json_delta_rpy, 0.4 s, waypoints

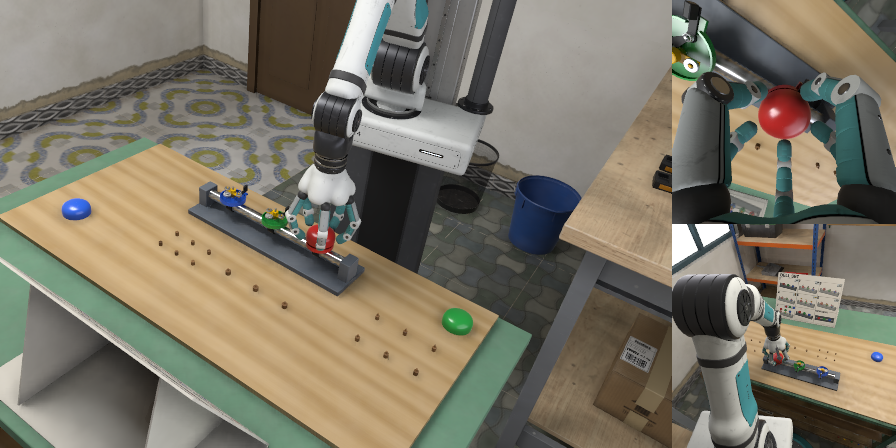R 481 -7 101, 0 0 -100, 57 82 0, 64, tips 0 -40 146, 38 -12 147, 23 32 146, -23 33 146, -38 -12 146. Base. Camera 1396 268 812, -78 -21 -58, -34 93 12

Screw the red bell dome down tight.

{"arm": {"position": {"x": 0.0, "y": 0.3, "z": 0.4}, "rotation": {"roll": 0.3, "pitch": -0.2, "yaw": 48.5}, "thumb": {"thumb_x": 0.0, "thumb_y": 0.2, "thumb_z": -0.1}, "index": {"index_x": 0.2, "index_y": -0.3, "index_z": -0.1}, "middle": {"middle_x": 0.6, "middle_y": 0.2, "middle_z": -0.1}, "ring": {"ring_x": 0.2, "ring_y": 0.0, "ring_z": 0.1}, "little": {"little_x": -0.1, "little_y": 0.0, "little_z": -0.1}}, "base": {"forward": 0.0, "left": 0.1, "turn_left": 0.0}}
